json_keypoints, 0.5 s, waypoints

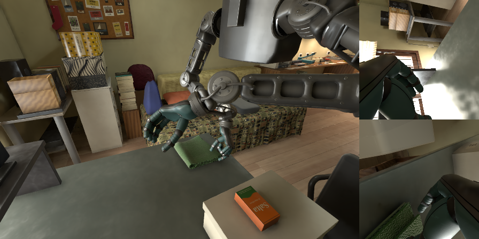R 210 94 31, 63 -15 -76, -14 94 -30, 30, tips 15 15 125, 15 78 125, 6 44 75, -10 40 66. L 535 230 299, 68 19 -70, -27 96 0, 41, tips 15 -19 124, 21 -75 125, 4 -76 125, -12 -76 122. Base. Camera 639 584 563, -38 -80 -47, -90 43 -2
{"right": {"points": [134.4, 112.4, 122.3, 213.7, 70.6, 38.7, 206.9, 118.1, 23.6], "thumb": [15.3, 15.4, 124.8], "index": [15.1, 77.6, 125.4], "middle": [6.1, 43.8, 74.5], "ring": [-10.3, 39.9, 65.6]}, "left": {"points": [453.2, 207.7, 383.4, 527.1, 259.8, 298.8, 543.4, 201.1, 298.8], "thumb": [15.0, -19.1, 124.2], "index": [20.9, -74.5, 125.4], "middle": [4.1, -75.6, 125.0], "ring": [-12.2, -76.0, 121.7]}, "base": [0.0, 0.0, 0.000]}

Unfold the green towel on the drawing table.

{"right": {"points": [138.0, 107.7, 119.9, 216.4, 72.9, 34.0, 211.4, 106.8, 23.2], "thumb": [15.4, 24.5, 124.6], "index": [15.1, 69.0, 125.2], "middle": [6.2, 44.0, 74.3], "ring": [-10.3, 39.9, 66.6]}, "left": {"points": [453.2, 207.6, 383.4, 527.0, 259.8, 298.8, 543.4, 200.8, 298.8], "thumb": [15.2, -18.8, 124.2], "index": [20.9, -74.7, 125.5], "middle": [4.1, -75.5, 125.1], "ring": [-12.2, -75.8, 121.6]}}
